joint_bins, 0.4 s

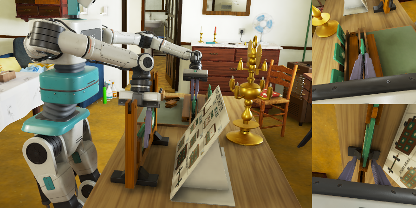R joints 112 55 -123 105 -95 84 -46, 455 -370 118, 3 -29 -96, 100 8 1, 47. L joints 81 53 -99 54 -38 74 -97, 559 318 91, 9 -70 -71, -99 -12 0, 7. Torso joints 386. Base. Camera 724 -1309 546, -21 93 -29, 97 23 3

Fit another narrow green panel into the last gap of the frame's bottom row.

133 127 131 129 133 134 128 95 135 131 124 133 129 128 132 0 128 128 128 128
